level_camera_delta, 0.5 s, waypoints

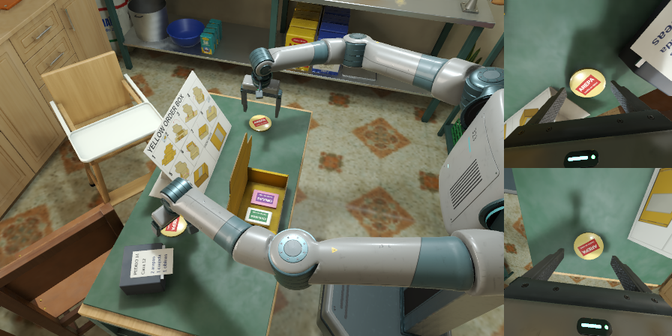R 57 910 996, 4 98 17, -97 0 24, 116. L -233 958 529, -24 94 24, -70 0 -72, 109. Base. Camera 1004, 2 79 61, 100 -2 0

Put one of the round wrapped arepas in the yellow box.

R500500500 L500515500500500501497
